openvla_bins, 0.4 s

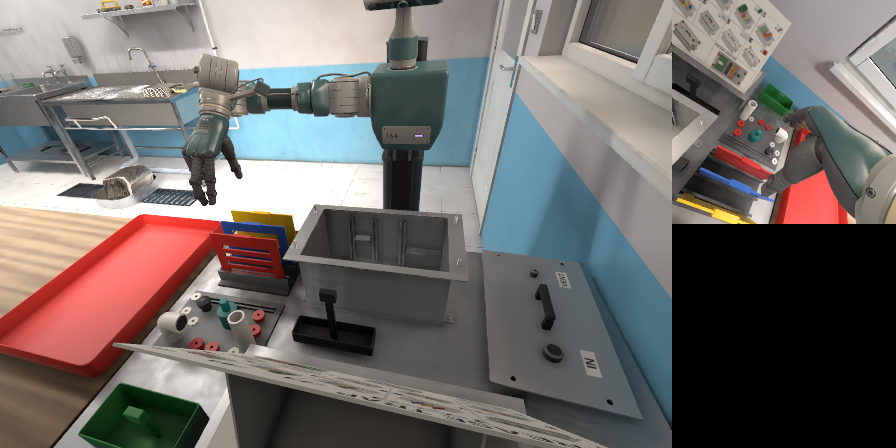R -233 -80 648, 9 84 54, -26 54 -80, 96, tips 15 -12 123, 24 105 124, 6 106 125, -10 40 66, -22 39 60. Base. Camera 587, -9 -81 -58

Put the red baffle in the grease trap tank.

128 128 128 128 128 128 194 128 141 129 128 113 129 128 115 128 128 128 128 128 128 128 128 128 128
